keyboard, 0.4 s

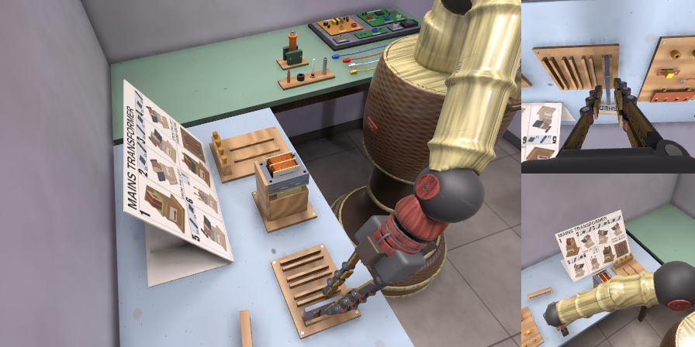R 105 597 239, -46 88 -15, 32 1 -95, 23. Base. Camera 680, -4 73 68, 100 6 0

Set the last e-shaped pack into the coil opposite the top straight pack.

> x23
